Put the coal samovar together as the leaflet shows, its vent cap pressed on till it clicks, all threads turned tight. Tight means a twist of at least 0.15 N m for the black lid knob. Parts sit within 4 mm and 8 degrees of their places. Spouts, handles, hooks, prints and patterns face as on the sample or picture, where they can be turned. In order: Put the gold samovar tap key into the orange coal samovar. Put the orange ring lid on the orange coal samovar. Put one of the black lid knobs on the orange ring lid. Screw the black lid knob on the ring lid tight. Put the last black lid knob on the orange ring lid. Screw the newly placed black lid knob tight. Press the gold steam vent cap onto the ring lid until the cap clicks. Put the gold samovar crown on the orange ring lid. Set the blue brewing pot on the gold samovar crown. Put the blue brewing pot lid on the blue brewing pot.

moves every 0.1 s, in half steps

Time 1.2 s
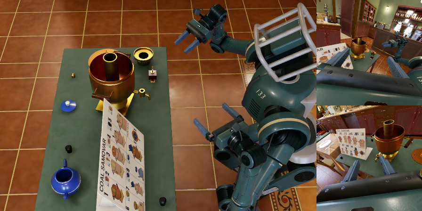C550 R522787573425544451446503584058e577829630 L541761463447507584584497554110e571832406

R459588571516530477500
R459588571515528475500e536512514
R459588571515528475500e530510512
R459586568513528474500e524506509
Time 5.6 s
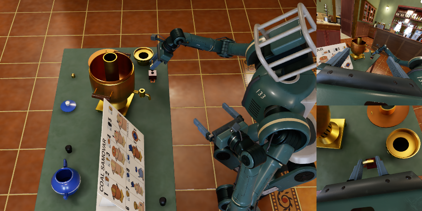C550 R491846609443582498497500600036e585838629 L541761463447507584584497554110e571832406

hold
hold
hold
Re505478518
Re510456536
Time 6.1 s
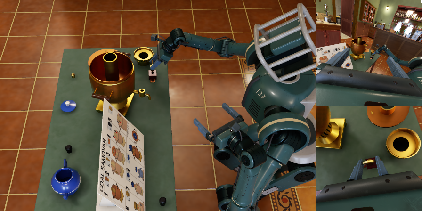C550 R491846609443582498497500600036e586836630 L541761463447507584584497554110e571832406

Re510442545
R500498500e510442539
Re507442534
Re508446529
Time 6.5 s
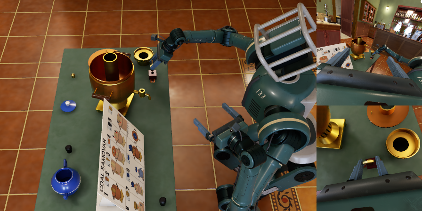C550 R491846609443582498497500600036e588824639 L541761463447507584584497554110e571832406

Re507450525
Re505450521
Re503454517
Re501454514
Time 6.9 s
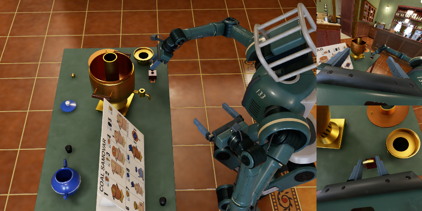C550 R491846609443582498497500600036e588814643 L541761463447507584584497554110e571832406

hold
hold
hold
R502494489
